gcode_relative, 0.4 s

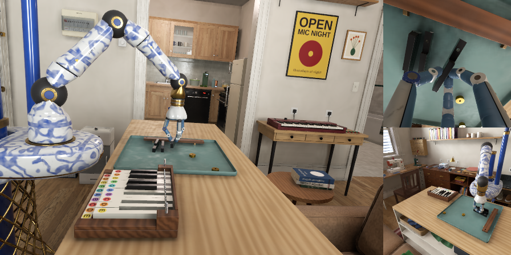R 520 144 913, 0 0 -100, 97 -26 1, 9, tips 0 -18 147, 10 6 145, -5 6 146. Base. Camera 431 -933 1209, 14 97 -22, 99 -13 8

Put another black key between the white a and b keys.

G91 G1 X0.1 Y0.1 Z20.0 A0.0 B0.0 C0.0 S0.0
M100 (middle) -1.8 -0.9 -0.5
